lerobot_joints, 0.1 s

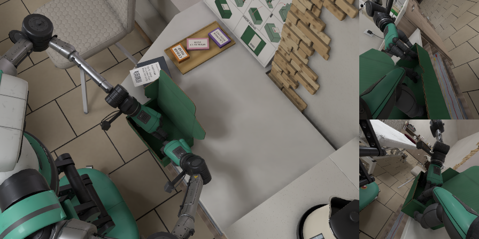R joints 104 49 -125 94 -26 41 85, 462 -110 763, -3 22 -98, -8 97 22, 14, tips 15 38 122, 24 66 126, 6 67 125, -10 42 60, -22 40 55. L joints 85 43 -104 111 49 -36 12, 466 22 737, 21 7 -98, -35 94 -1, 70, tips 13 -6 124, 21 -95 125, 6 -88 125, -10 -41 61, -22 -40 55. Torso joints 196. Base. Camera 298 -542 2041, 19 38 -90, 85 -53 -5
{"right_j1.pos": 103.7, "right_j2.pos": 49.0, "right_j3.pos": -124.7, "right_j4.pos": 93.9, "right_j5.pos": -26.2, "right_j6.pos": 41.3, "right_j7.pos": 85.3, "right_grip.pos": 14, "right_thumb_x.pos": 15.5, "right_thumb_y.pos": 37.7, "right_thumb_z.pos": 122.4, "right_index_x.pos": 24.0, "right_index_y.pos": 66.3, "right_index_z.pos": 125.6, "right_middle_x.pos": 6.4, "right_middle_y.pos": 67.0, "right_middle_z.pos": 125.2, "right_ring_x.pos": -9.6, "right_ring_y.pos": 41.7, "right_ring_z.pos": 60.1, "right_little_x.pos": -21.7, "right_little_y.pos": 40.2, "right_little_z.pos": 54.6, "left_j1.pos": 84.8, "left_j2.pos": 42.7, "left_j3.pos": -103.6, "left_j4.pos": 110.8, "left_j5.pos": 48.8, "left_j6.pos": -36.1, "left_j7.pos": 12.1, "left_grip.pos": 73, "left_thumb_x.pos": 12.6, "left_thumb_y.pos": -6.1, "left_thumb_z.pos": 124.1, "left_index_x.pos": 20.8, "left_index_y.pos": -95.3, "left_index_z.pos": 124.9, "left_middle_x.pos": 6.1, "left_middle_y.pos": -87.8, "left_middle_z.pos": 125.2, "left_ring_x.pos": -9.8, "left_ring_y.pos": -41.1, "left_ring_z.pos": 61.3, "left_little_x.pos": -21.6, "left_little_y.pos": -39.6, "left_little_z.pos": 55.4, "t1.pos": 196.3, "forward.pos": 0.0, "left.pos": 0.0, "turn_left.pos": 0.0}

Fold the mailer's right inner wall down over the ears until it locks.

{"right_j1.pos": 105.0, "right_j2.pos": 49.4, "right_j3.pos": -125.2, "right_j4.pos": 94.3, "right_j5.pos": -25.8, "right_j6.pos": 41.8, "right_j7.pos": 85.6, "right_grip.pos": 0, "right_thumb_x.pos": 17.0, "right_thumb_y.pos": 50.2, "right_thumb_z.pos": 117.4, "right_index_x.pos": 22.3, "right_index_y.pos": 55.0, "right_index_z.pos": 122.2, "right_middle_x.pos": 5.6, "right_middle_y.pos": 56.6, "right_middle_z.pos": 121.4, "right_ring_x.pos": -10.1, "right_ring_y.pos": 41.7, "right_ring_z.pos": 59.7, "right_little_x.pos": -21.1, "right_little_y.pos": 40.2, "right_little_z.pos": 54.2, "left_j1.pos": 84.1, "left_j2.pos": 42.4, "left_j3.pos": -104.4, "left_j4.pos": 109.7, "left_j5.pos": 48.9, "left_j6.pos": -35.3, "left_j7.pos": 11.3, "left_grip.pos": 71, "left_thumb_x.pos": 15.0, "left_thumb_y.pos": -6.9, "left_thumb_z.pos": 124.4, "left_index_x.pos": 23.7, "left_index_y.pos": -91.0, "left_index_z.pos": 125.8, "left_middle_x.pos": 6.1, "left_middle_y.pos": -87.3, "left_middle_z.pos": 125.2, "left_ring_x.pos": -9.8, "left_ring_y.pos": -41.1, "left_ring_z.pos": 62.9, "left_little_x.pos": -21.5, "left_little_y.pos": -39.3, "left_little_z.pos": 56.7, "t1.pos": 195.7, "forward.pos": 0.0, "left.pos": 0.0, "turn_left.pos": 0.0}
